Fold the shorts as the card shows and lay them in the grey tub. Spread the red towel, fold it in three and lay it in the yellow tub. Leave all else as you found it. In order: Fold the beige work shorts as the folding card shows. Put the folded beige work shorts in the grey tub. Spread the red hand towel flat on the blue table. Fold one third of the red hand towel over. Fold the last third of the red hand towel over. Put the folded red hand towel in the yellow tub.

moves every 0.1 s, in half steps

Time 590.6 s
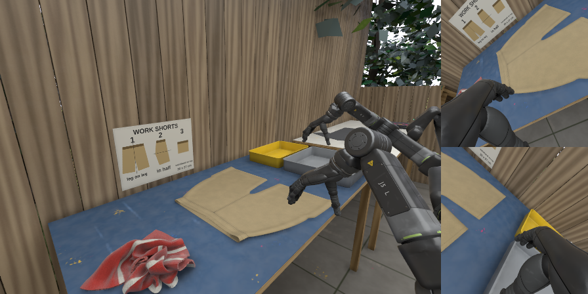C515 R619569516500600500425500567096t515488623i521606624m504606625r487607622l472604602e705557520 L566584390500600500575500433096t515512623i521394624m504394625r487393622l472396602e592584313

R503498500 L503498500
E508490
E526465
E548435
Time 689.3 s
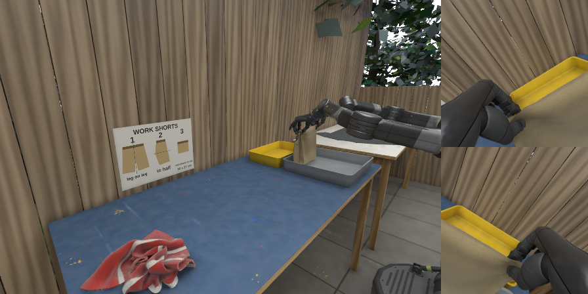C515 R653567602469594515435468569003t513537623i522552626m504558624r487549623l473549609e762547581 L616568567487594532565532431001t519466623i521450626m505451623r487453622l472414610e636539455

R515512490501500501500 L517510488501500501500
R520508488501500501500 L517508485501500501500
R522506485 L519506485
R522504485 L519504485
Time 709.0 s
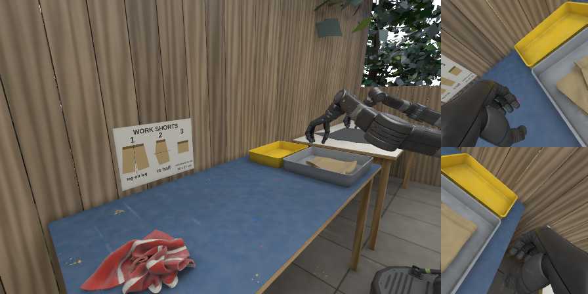C515 R708567594500600500431500572032t515524624i521571626m504571625r487571621l472573609e800546582 L617566508500600500569500427032t515477624i521430625m504430626r487429622l473427609e628538414

B502530500
B502535500
B503539500
B503543500
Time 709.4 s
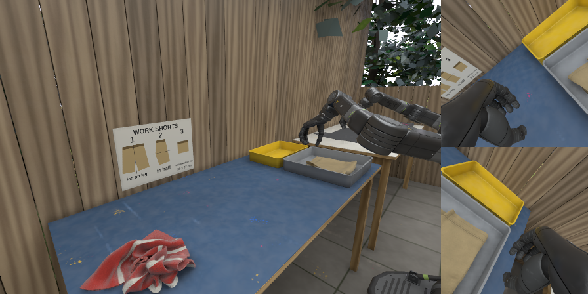C515 R696566584500600500431500572032t515524624i521571626m504571625r487571621l472573609e789546572 L605566499500600500569500427032t515477624i521430625m504430626r487429622l473427609e616538405

B503547499
B504550499
B504554500
B504557500
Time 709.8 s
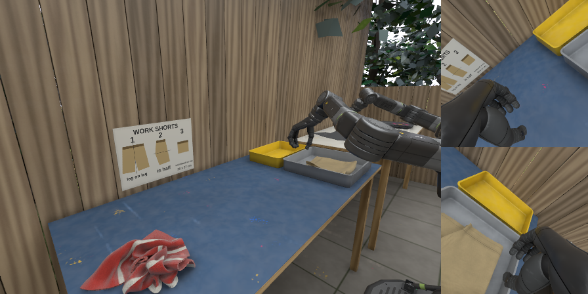C515 R681567572500600500431500572032t515524624i521571626m504571625r487571621l472573609e772546559 L590566487500600500568500427032t515477624i521430625m504430626r487429622l473427609e599537392

B504560500
B504563500
B504565500
B505566499
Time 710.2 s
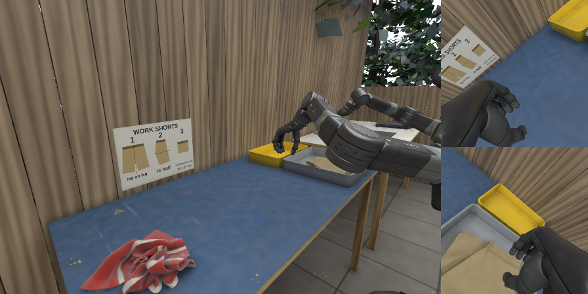C515 R657566553500600500431500572032t515524624i521571626m504571625r487571621l472573609e752546542 L566566467500600500568500427032t515477624i521430625m504430626r487429622l473427609e579537375

B505569499
B505570500
B505571500
B505572500
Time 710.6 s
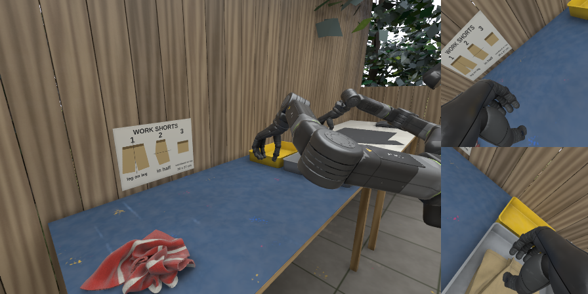C515 R633566533500600500431500572032t515524624i521571626m504571625r487571621l472573609e728546522 L542567448500600500568500427032t515477624i521430625m504430626r487429622l473427609e555537356

B505572500
B505572500
B505572499
B505573499
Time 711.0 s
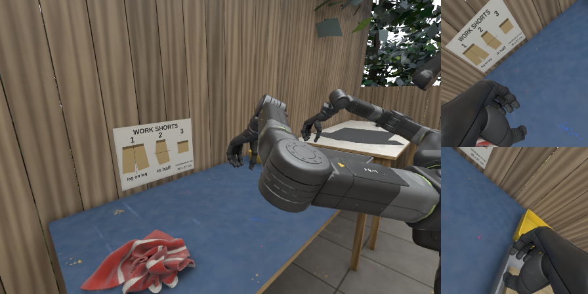C515 R609566514500600500431500572032t515524624i521571626m504571625r487571621l472573609e704546502 L518566428500600500568500427032t515477624i521430625m504430626r487429622l473427609e530537336

B505572500
B505571500
B504568500
B504566500
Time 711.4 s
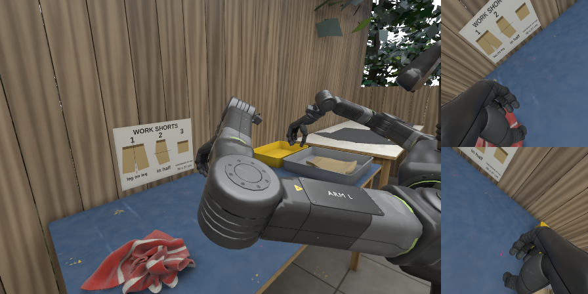C515 R585566494500600500431500572032t515524624i521571626m504571625r487571621l472573609e680546483 L494567409500600500568500427032t515477624i521430625m504430626r487429622l473427609e506537317

B505565500
B505562499
B504561499
B504557500
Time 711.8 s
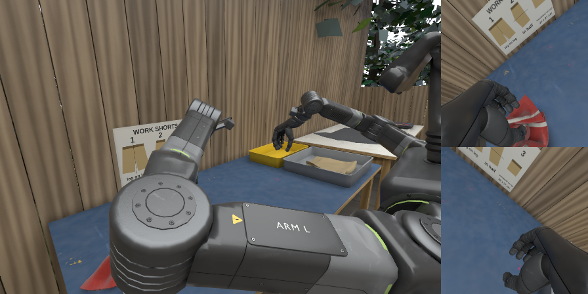C515 R567567479500600500431500573032t515524624i521571626m504571625r487571621l472573609e658546466 L476567394500600500568500427032t515477624i521430625m504430626r487429622l473427609e485538300

B504553500
B503550500
B503547500
B503543500
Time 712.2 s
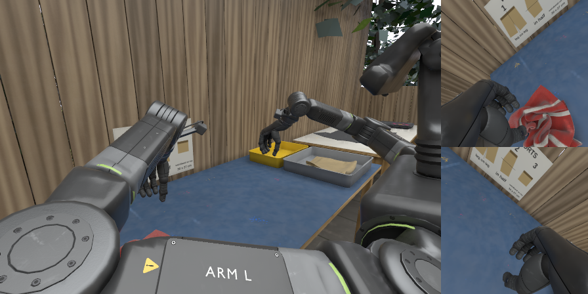C515 R547566464500600500431500573032t515524624i521571626m504571625r487571621l472573609e641546451 L456567379500600500568500427032t515477624i521430625m504430626r487429622l473427609e467537286

B503539500
B502535500
B502531500
B502526499
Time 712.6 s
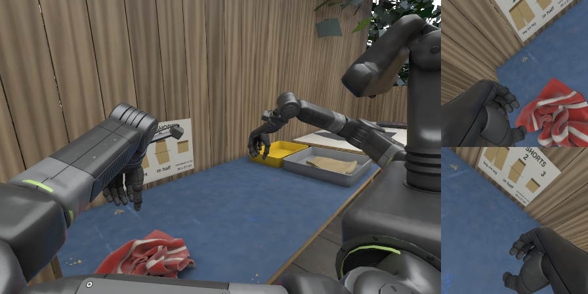C515 R536566455500600500431500573032t515524624i521571626m504571625r487571621l472573609e629546442 L445567369500600500568500427032t515477624i521430625m504430626r487429622l473427609e455537276

B502522499
B501517500
B501512500
B500507500
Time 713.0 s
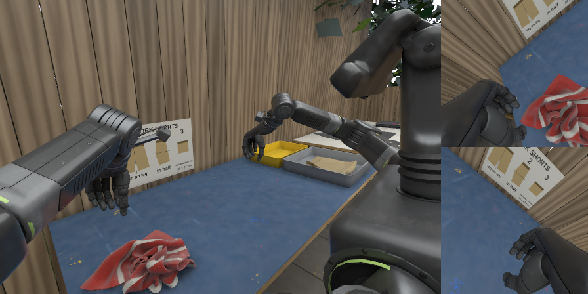C515 R531566450500600500431500573032t515524624i521571626m504571625r487571621l472573609e623546437 L440567365500600500568500427032t515477624i521430625m504430626r487429622l473427609e449537271

hold
hold
hold
hold
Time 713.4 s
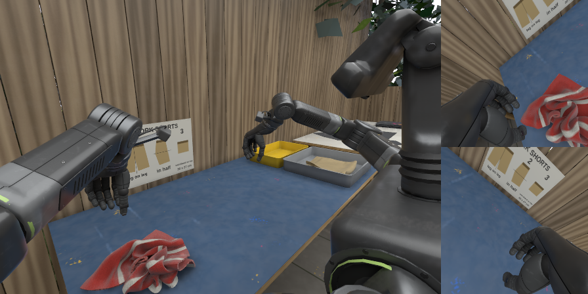C515 R531566450500600500431500573032t515524624i521571626m504571625r487571621l472573609e623546436 L440566365500600500568500427032t515477624i521430625m504430626r487429622l473427609e449537271

hold
hold
hold
hold
E503500
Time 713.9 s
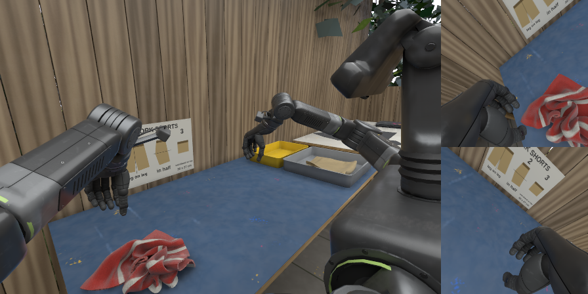C515 R531566450500600500431500573032t515524624i521571626m504571625r487571621l472573609e623546436 L440566365500600500568500427032t515477624i521430625m504430626r487429622l473427609e449537271

E517500
E538500
E550500
E543500
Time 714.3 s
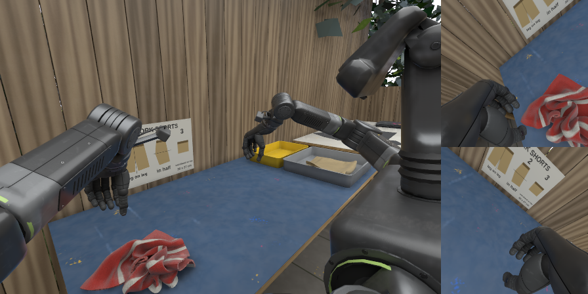C515 R531566450500600500431500573032t515524624i521571626m504571625r487571621l472573609e623546436 L440566365500600500568500427032t515477624i521430625m504430626r487429622l473427609e449537271

hold
hold
hold
hold
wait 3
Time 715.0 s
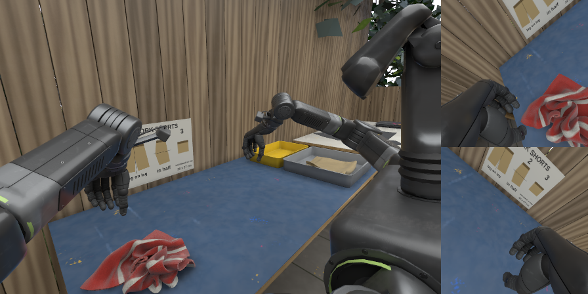C515 R531566450500600500431500573032t515524624i521571626m504571625r487571621l472573609e623546436 L440566365500600500568500427032t515477624i521430625m504430626r487429622l473427609e449537271

B503506500
B510518501
B517531501
B521538501
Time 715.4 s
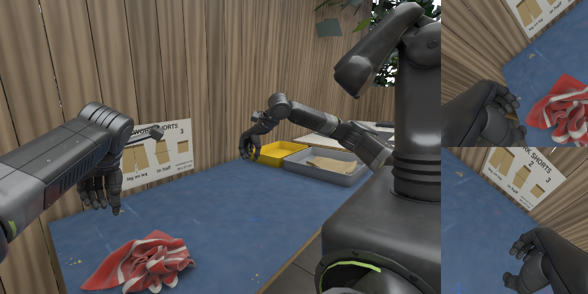C515 R527566450499600500431499573032t515524624i521571626m504571625r487571621l472573609e614546435 L436565364499600500568500427032t515477624i521430625m504430626r487429622l473427609e441538268

B520538501
B515529501
B507514501
hold
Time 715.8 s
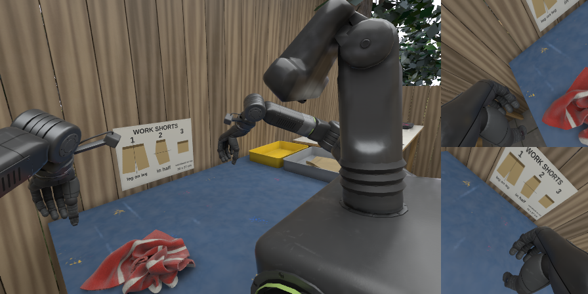C515 R507566444501600501431500572032t515524624i521571626m504571625r487571621l472573609e601546431 L416567358501600500568499427032t515477624i521430625m504430626r487429622l473427609e428537264

hold
hold
hold
hold
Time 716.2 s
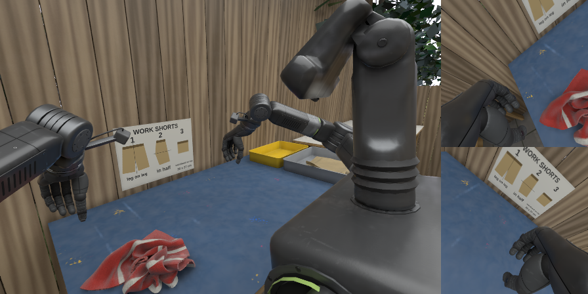C515 R511566445500600500431500572032t515524624i521571626m504571625r487571621l472573609e602546431 L420566360500600500568500427032t515477624i521430625m504430626r487429622l473427609e428537265

hold
hold
hold
hold
